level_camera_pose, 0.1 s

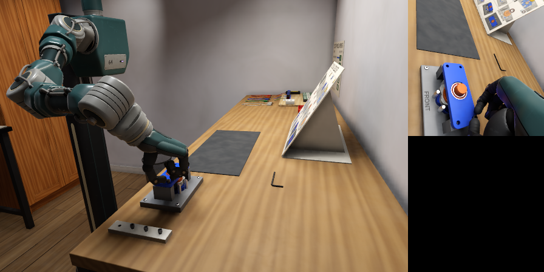R -90 264 516, 0 100 0, 86 0 52, 1, tips 18 34 106, 19 57 108, 7 45 70, -10 42 62, -22 41 56. Base. Camera 318, -2 30 96, 100 6 0
R477566379500600500586500552001t500500500i500500500m500500500r500500500l500500500 B500500500

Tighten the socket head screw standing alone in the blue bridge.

R478566379500600500586500552003t494499500i505500500m500500499r500500499
